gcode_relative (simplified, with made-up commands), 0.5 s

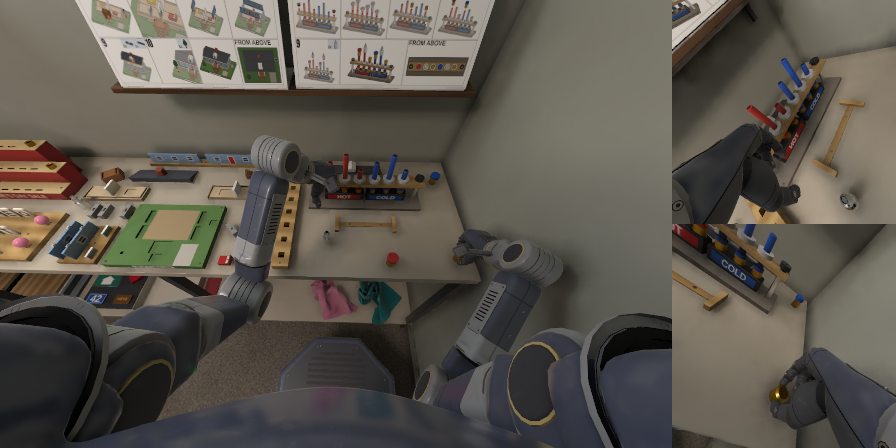R 400 -346 22, 0 0 -100, 99 -13 0, 11, tips 15 28 125, 15 66 126, 6 43 74, -10 41 66, -21 39 60. L 514 46 134, 0 0 -100, -85 53 0, 28, tips 15 -17 125, 15 -76 126, 6 -43 74, -10 -40 66, -22 -40 59. Base. Camera 104 2 610, 56 2 -83, 3 -100 0

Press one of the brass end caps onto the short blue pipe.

T1 G91 G1 X0.0 Y-0.1 Z-0.8 A0.0 B0.0 C0.0 S0.0
T1 M100 (thumb) 1.5 15.1 -5.8
T1 M100 (index) 2.9 -14.9 -5.6
T1 M100 (middle) 0.1 -0.8 -3.2
T1 M100 (ring) 0.0 -0.1 -2.2
T1 M100 (little) -0.2 0.1 -2.0
T2 G91 G1 X0.0 Y0.0 Z0.0 A0.0 B0.0 C0.0 S27.4
